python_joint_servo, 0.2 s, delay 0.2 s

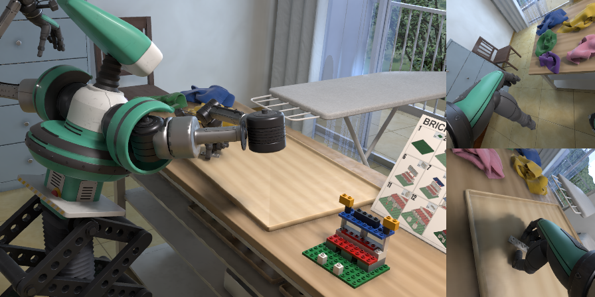R joints 124 53 -108 133 62 -57 58, 469 -63 3, 0 0 -100, 85 52 0, 15, tips 17 25 107, 17 68 108, 7 44 74, -10 40 66, -22 39 59. L joints 115 132 -32 122 111 -110 21, 196 471 289, -2 0 -100, -90 -43 2, 96, tips 15 12 123, 21 -106 124, 4 -106 125, -13 -107 122, -28 -104 102. Torso joints 111. Base. Camera -658 -1230 719, 66 65 -39, 72 -70 5
right.servo_j([2.159, 0.933, -1.877, 2.320, 1.085, -0.996, 1.013])
right.gripper.move(0.015)
right.move_thumb(0.017, 0.025, 0.107)
right.move_index(0.017, 0.068, 0.108)
right.move_middle(0.007, 0.044, 0.074)
right.move_ring(-0.010, 0.040, 0.066)
right.move_little(-0.022, 0.039, 0.059)
left.servo_j([2.003, 2.301, -0.551, 2.136, 1.937, -1.928, 0.372])
left.gripper.move(0.096)
left.move_thumb(0.015, 0.012, 0.123)
left.move_index(0.021, -0.106, 0.124)
left.move_middle(0.004, -0.106, 0.125)
left.move_ring(-0.013, -0.107, 0.122)
left.move_little(-0.028, -0.104, 0.102)
torso.move(0.111)
base.move(0.000, 0.000, 0.000)

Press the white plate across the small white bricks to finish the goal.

right.servo_j([2.150, 0.931, -1.881, 2.317, 1.070, -0.992, 1.018])
right.gripper.move(0.011)
right.move_thumb(0.018, 0.031, 0.106)
right.move_index(0.018, 0.063, 0.108)
right.move_middle(0.007, 0.043, 0.073)
right.move_little(-0.021, 0.039, 0.060)
left.servo_j([2.002, 2.300, -0.551, 2.136, 1.936, -1.928, 0.372])
